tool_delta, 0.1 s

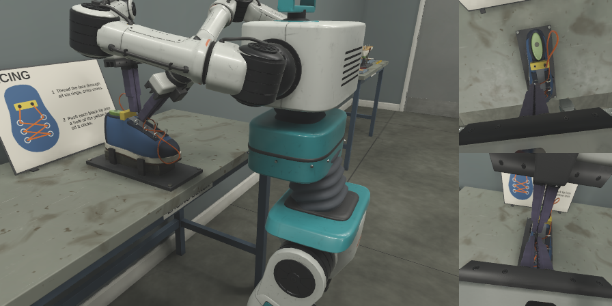R -235 267 957, -61 70 37, 52 1 85, 7. L -266 250 976, 6 100 -4, 52 0 85, 2. Base. Camera 1301, 0 37 93, 100 -1 0

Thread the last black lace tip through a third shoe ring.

R500500500500500500510 L500500500500500500498 B500500500
